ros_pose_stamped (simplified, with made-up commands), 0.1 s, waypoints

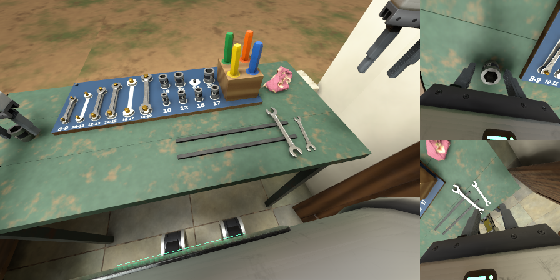R 330 -408 215, 0 0 -100, -51 -86 0, 43. L 501 470 26, 0 0 -100, -1 -100 0, 64. Base. Head -12 55. Camera 110 -15 388, 56 -12 -82, -21 -98 0
right_pose: {position: {x: 0.3303, y: -0.4084, z: 0.2152}, orientation: {x: -0.965, y: 0.263, z: -0.001, w: 0.002}}
right_gripper: {position: 0.0434}
left_pose: {position: {x: 0.5009, y: 0.4700, z: 0.0255}, orientation: {x: -1.000, y: 0.003, z: -0.001, w: 0.001}}
left_gripper: {position: 0.0636}
base: {forward: 0.0000, left: 0.0000, turn_left: 0.000}
head: {pan: -0.210, tilt: 0.961}

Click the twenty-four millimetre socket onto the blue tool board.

right_pose: {position: {x: 0.3301, y: -0.4082, z: 0.2152}, orientation: {x: -0.965, y: 0.263, z: -0.001, w: 0.002}}
left_pose: {position: {x: 0.5009, y: 0.4700, z: 0.0255}, orientation: {x: -1.000, y: 0.004, z: 0.001, w: 0.003}}
left_gripper: {position: 0.0265}
base: {forward: 0.0001, left: 0.0001, turn_left: 0.000}
head: {pan: -0.208, tilt: 0.958}
